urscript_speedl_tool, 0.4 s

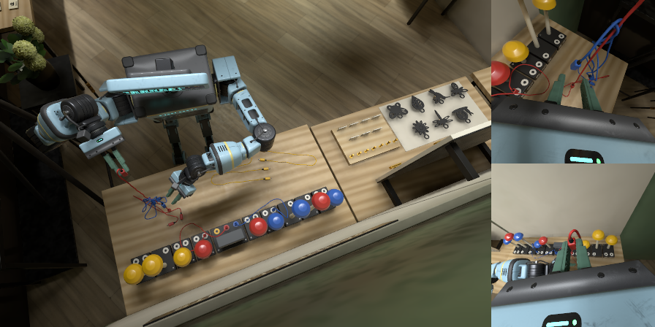R -342 799 270, 47 54 -70, -83 1 -56, 13. L -266 1157 267, -56 68 -47, -64 0 77, 31. Base. Camera 2208, 4 94 35, 100 -5 0

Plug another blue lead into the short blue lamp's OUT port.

speedl(in_tool([0.000, 0.000, 0.000, 0.00, 0.00, 0.00]), a=5) # right
rq_move(255) # right
speedl(in_tool([0.011, -0.005, 0.028, 0.00, -0.02, 0.00]), a=5) # left
rq_move(184) # left
set_base([0.000, 0.000, 0.000])
